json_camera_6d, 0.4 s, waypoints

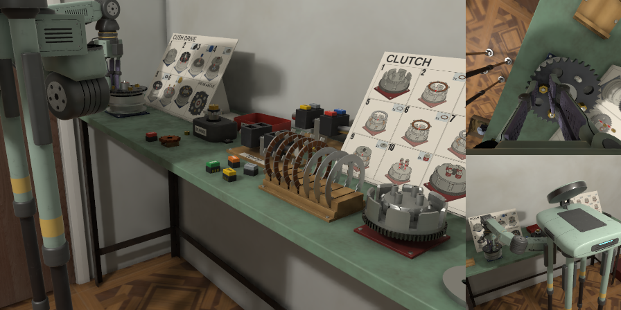R -417 -246 1530, -1 95 31, 43 -28 86, 20. Base. Camera 356, 1 -95 -31
{"arm": {"position": [-0.417, -0.246, 1.530], "rotation": [-0.903, -0.142, 0.406, 0.430, -0.276, 0.860], "gripper": 0.020}, "base": [0.000, 0.000, 0.000]}

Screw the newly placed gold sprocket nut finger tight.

{"arm": {"position": [-0.414, -0.245, 1.529], "rotation": [-0.888, 0.136, -0.439, -0.459, -0.279, 0.843], "gripper": 0.020}, "base": [0.000, 0.000, 0.000]}
